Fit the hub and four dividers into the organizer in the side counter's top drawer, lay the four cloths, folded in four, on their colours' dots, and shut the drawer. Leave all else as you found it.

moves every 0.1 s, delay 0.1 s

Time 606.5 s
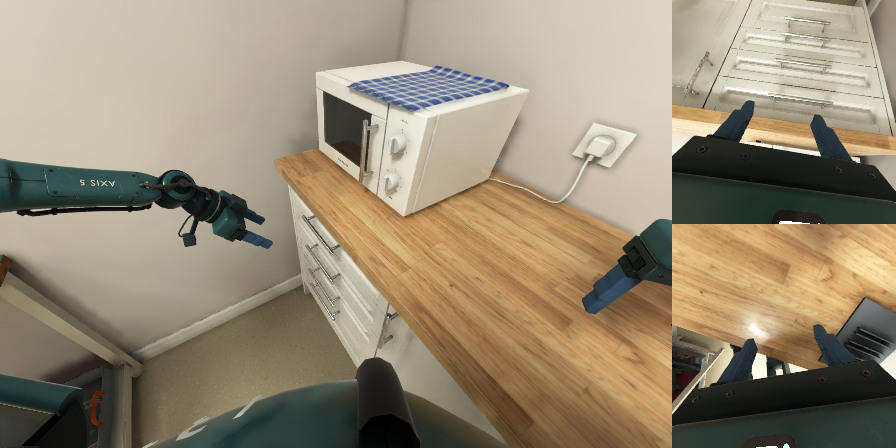C542 R593574287500600500592500461080e636535228 L458608363559576527460499592080e387531294 E508542

hold
hold
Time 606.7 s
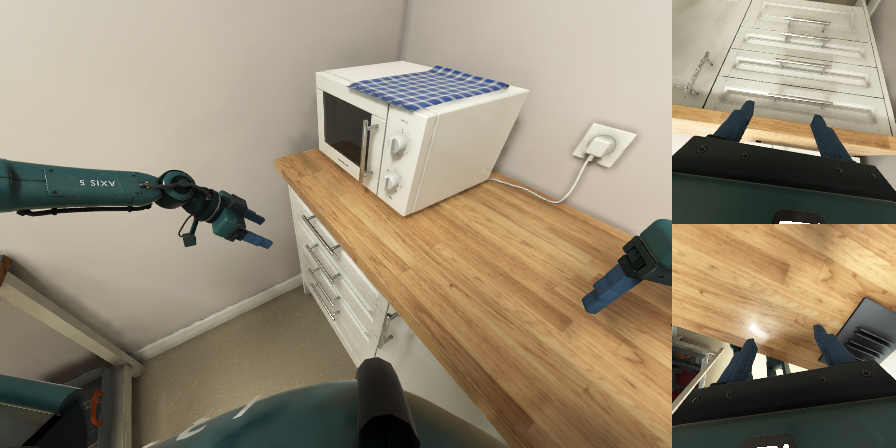C542 R593574287500600500592500461080e636535228 L458608363559576527460499592080e387531294 E508542

done
